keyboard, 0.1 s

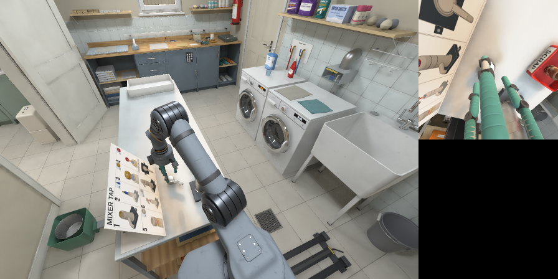R -224 765 530, 0 100 0, -5 0 100, 66. Base. Camera 1697, 0 69 73, 100 0 0

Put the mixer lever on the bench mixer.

> f2
